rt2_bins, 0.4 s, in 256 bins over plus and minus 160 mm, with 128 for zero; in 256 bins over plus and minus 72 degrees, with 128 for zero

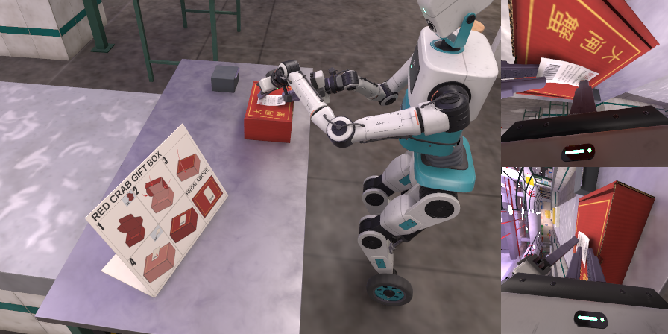R 579 -47 123, 92 13 -37, -37 -5 -93, 13. L 680 -32 121, 49 -43 -76, 66 75 0, 0. Base. Camera 353 1267 981, 20 -70 -69, -96 -28 0

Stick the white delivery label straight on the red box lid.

0 133 80 140 139 141 127 189 128 128 129 128 128 128 255 128 128 128
